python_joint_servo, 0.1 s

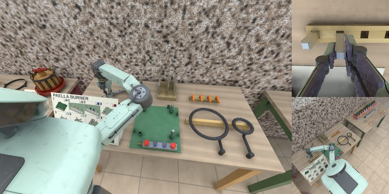R joints 49 108 -83 108 -71 90 60, 685 64 114, 0 0 -100, 2 -100 0, 15. Torso joints 612. Base. Camera 62 -330 785, 68 13 -72, 15 -99 -3
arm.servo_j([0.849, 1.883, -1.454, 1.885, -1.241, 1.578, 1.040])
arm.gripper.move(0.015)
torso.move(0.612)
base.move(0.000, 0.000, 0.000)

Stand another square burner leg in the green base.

arm.servo_j([0.901, 1.904, -1.419, 1.895, -1.202, 1.603, 1.053])
arm.gripper.move(0.000)
